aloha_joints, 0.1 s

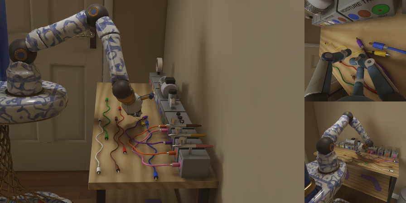R joints -4 57 -37 107 -89 -79 -153, 544 -15 50, 33 70 -64, -29 -57 -77, 17, tips 0 -19 147, -14 -1 136, 8 15 143. Torso joints 532. Base. Camera 405 -1501 660, 13 93 -35, 99 -11 6
[-0.063, 0.995, -0.645, 1.864, -1.551, -1.382, -2.665, 0.12, 0.000, -0.019, 0.147, -0.014, -0.001, 0.136, 0.008, 0.015, 0.143, 0.532, 0.000, 0.000, 0.000]

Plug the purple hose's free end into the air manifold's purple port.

[-0.078, 1.007, -0.627, 1.856, -1.529, -1.362, -2.660, 0.13, 0.000, -0.019, 0.146, -0.015, 0.003, 0.136, 0.015, 0.009, 0.138, 0.532, 0.000, 0.000, 0.000]
